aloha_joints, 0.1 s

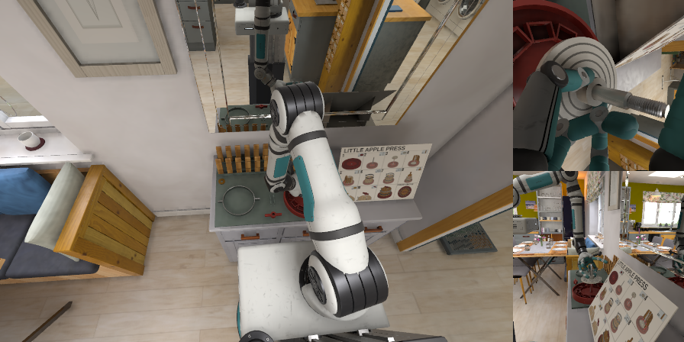R joints -10 59 118 -94 49 -108, 491 -113 133, 22 -73 -65, -88 -44 20, 90, tips 0 -21 147, 110 -36 130, 69 94 130, -11 18 147, 20 7 93. Torso joints 929. Base. Camera 13 181 1017, 55 -5 -83, -9 -100 0
[-0.182, 1.030, 2.064, -1.642, 0.862, -1.890, 0.57, 0.000, -0.021, 0.147, 0.110, -0.036, 0.130, 0.069, 0.094, 0.130, -0.011, 0.018, 0.147, 0.020, 0.007, 0.093, 0.929, 0.000, 0.000, 0.000]

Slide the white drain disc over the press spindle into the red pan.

[-0.182, 1.149, 1.988, -1.682, 0.864, -1.830, 0.48, 0.000, -0.013, 0.144, 0.112, -0.037, 0.130, 0.069, 0.095, 0.130, -0.006, 0.007, 0.141, 0.020, 0.007, 0.093, 0.929, 0.000, 0.000, 0.000]
